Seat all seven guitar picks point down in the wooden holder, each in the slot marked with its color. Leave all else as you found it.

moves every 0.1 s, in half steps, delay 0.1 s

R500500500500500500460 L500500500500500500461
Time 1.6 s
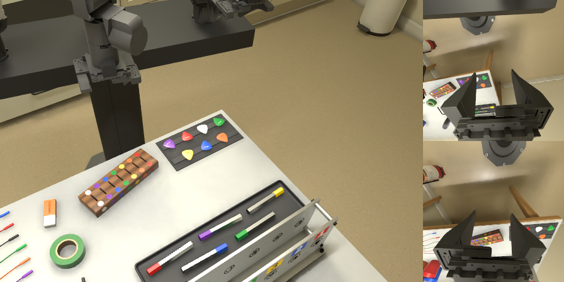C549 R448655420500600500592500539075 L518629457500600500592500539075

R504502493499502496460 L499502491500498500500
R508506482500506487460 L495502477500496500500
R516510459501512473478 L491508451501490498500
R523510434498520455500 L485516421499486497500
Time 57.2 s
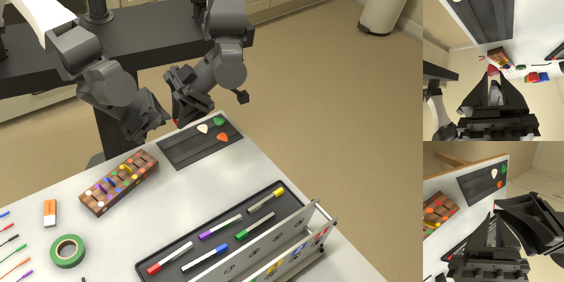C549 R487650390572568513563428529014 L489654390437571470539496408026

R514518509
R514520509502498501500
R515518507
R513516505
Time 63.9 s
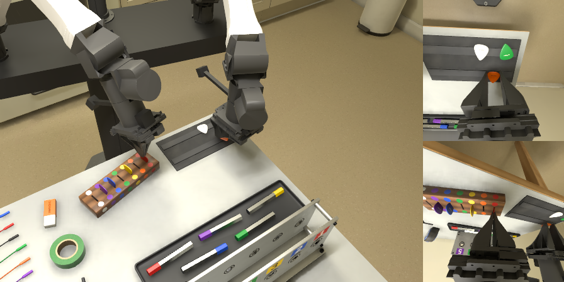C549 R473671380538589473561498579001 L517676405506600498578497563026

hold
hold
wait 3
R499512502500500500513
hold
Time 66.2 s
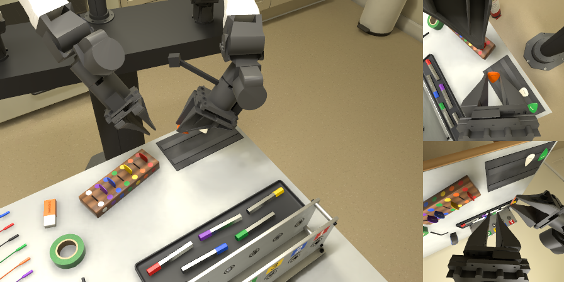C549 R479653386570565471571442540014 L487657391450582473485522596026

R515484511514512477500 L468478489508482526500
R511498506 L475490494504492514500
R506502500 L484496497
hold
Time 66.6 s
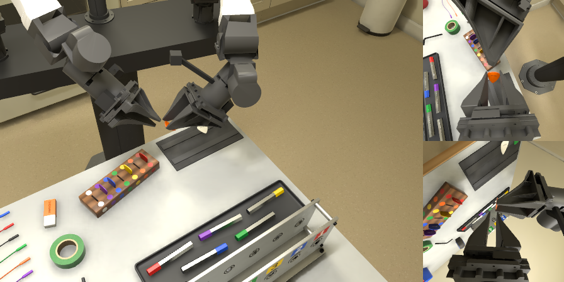C549 R482651387576558471565430530014 L482654390441575471471514595026

L496496499499500502500
L498496499
R503504503
hold
hold
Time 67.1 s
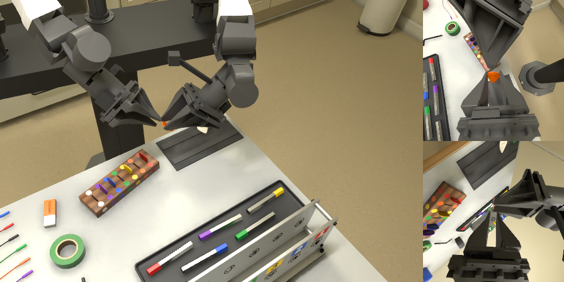C549 R482651387576558470565430530014 L482654389441575471471514595026

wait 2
R506508502
R509512503
R513514505503500499500
R517514506
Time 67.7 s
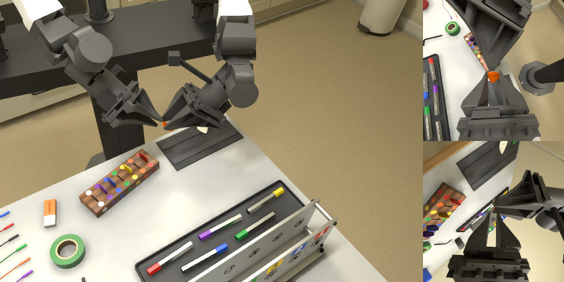C549 R483652388576558471565430530014 L481654389441575471471514595026

R518510504
R514508503
R510504501
hold
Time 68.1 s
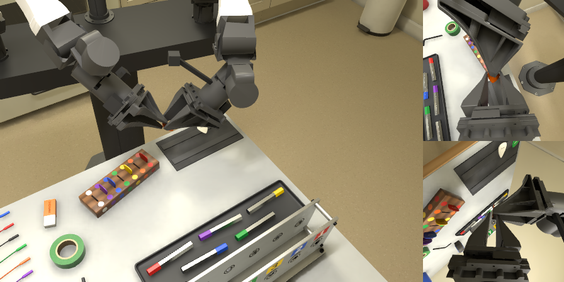C549 R485654389576558471565429529014 L481654389441575471471514595026

hold
hold
R503502499500500500486
hold
hold
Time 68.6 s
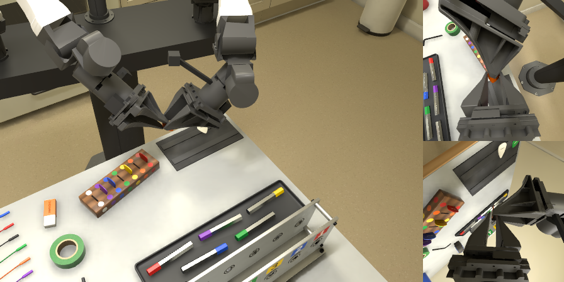C549 R485655388576558471565430529001 L482654389441575471471514595026

R506498502
hold
hold
L498498499500500500510
hold
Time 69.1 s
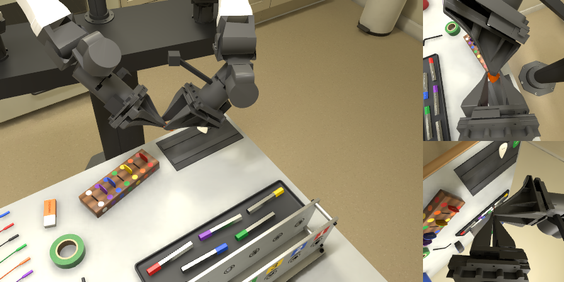C549 R485655389576558471565430529001 L481654389441575471471514595033

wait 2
L500494500
R501500498 L506488502
R498504495499500502500 L512486508497504497500
R494510492497496508500 L521484513495510490500
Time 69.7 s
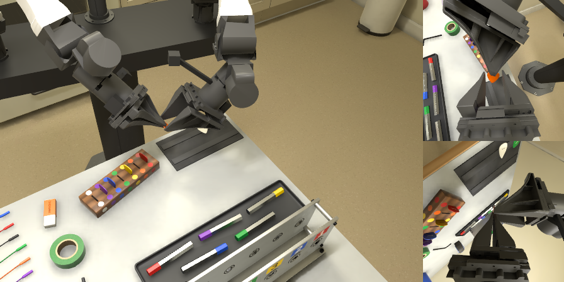C549 R485655388576558471565430529001 L482654390441575471471513595036

R492518480491490520500 L523492518488522479500
R493526466486484535500 L519510524482534466500
R490528461482476547500 L515526530480546459500
R481528462482470553500 L519536532479554455500
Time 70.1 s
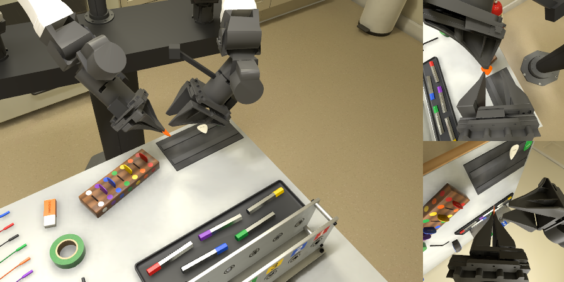C549 R484658384568568472573443539001 L485655394448582475491524597036

R467524468483464557500 L519538532482560454500
R455516472487462557500 L519540532486562455500
R444510477490460554500 L524542534490562456500
R443506487493460551500 L532540536493564458500
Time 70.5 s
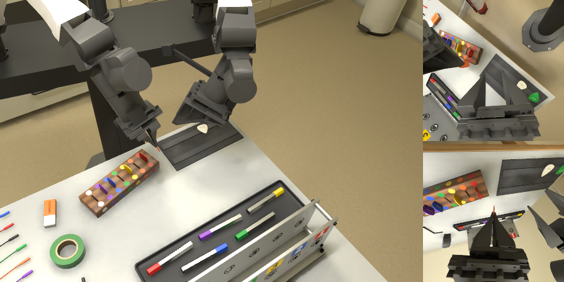C549 R478661378545587478575477562001 L489662401467592482537531588036

R450508491497466541500 L538534536497566459500
R463512490499474529500 L543528534499568460500
R484520492501484517500 L543522529502568463500
R497528490 L543518527504566463500
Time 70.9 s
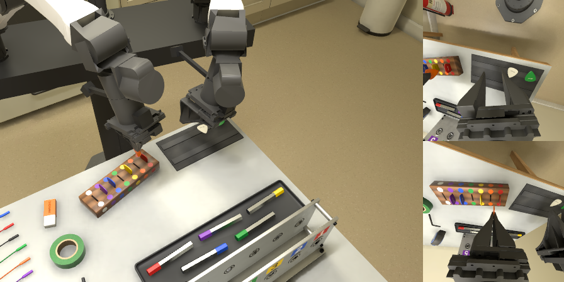C549 R469663377526595483563496577001 L497668408487599490578517561036

R504528489 L540518520507560468500
R504520493 L534522512506546477500
R504512493 L522524503505530485500
L511522499503516492500
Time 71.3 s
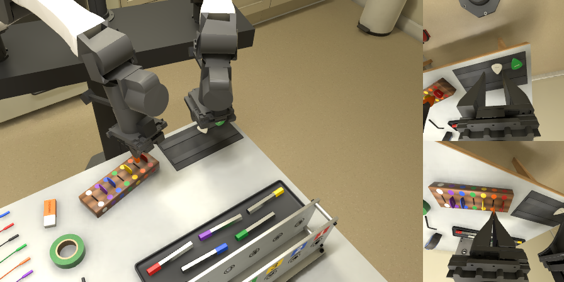C549 R470667376525596484562497578001 L505671411503600495596498529036

L503518497
hold
hold
hold
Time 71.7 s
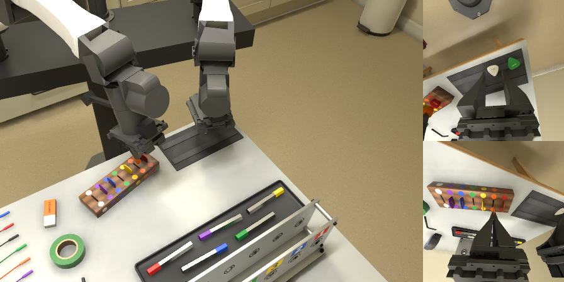C549 R470667375525596484562497578001 L505674411505600495597496525036

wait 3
L497510501
R499506496 L495514502
R499508496 L497520503503500499500
R498512495 L499522504
R495514496499500502500 L499524504
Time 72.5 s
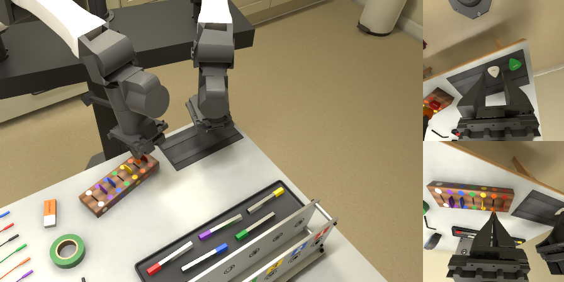C549 R470667375525595484562497578001 L505676411505600495597496525036

R494514498 L499522502
R494516498 L499520502
R497516497 L497518501502502501497
R499518497 L499516502
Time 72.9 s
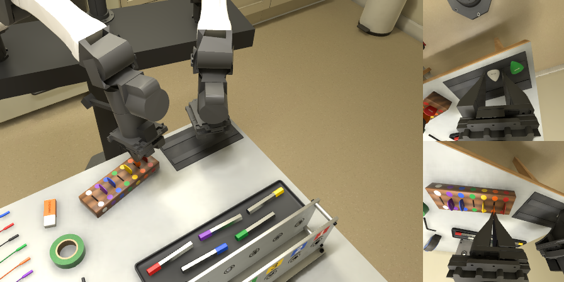C549 R470669375525596484562497578001 L505678411505600495597496524036

R499518497 L497516503503500499497
R497516497
R497512497 L499516502502500501497
hold
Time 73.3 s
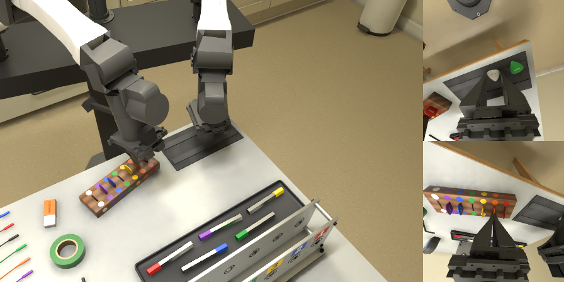C549 R470671375525596484562497578001 L505678411505600495597496525028

R499510497 L497514503503500499497
L499500504503500499500
L501486504
L497476501
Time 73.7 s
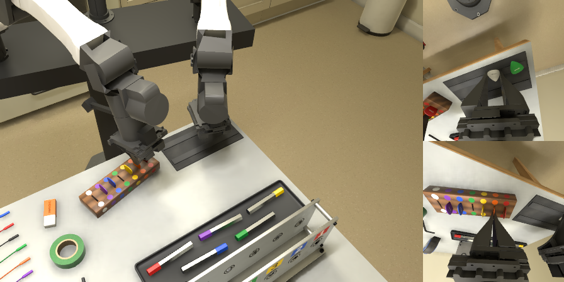C549 R470671375525596484562497578001 L505678411505600496597496524026

L499472497
L499476496
hold
hold
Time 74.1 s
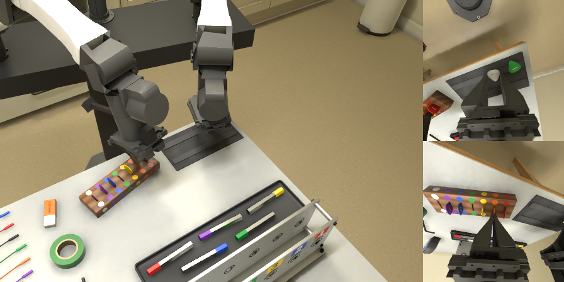C549 R470671375525596484562497578001 L505675412505600498597495524026

L498492495
hold
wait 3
R499510497500500500513
hold
